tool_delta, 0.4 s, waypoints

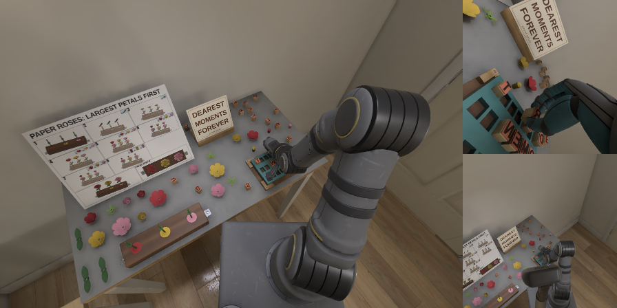R 152 673 447, 21 93 31, -47 -18 86, 15, tips 13 25 104, 20 52 106, 5 53 105. Base. Head 1 57. Camera 738, 0 84 54, 100 0 0

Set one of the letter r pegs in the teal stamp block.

R504498512501499500486t502514496i499491497m501494498 B500500500
